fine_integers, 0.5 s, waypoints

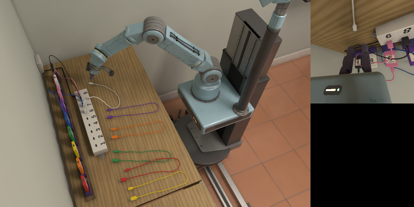R 637 -260 89, 36 -17 -92, 30 95 -6, 20. Base. Camera 727 872 1303, -23 -55 -80, -93 38 0
63696,-25996,8932,4039,27190,-1696,1976,0,0,0

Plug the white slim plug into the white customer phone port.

63847,-27224,3894,7319,27039,-1156,1976,1,9,-1
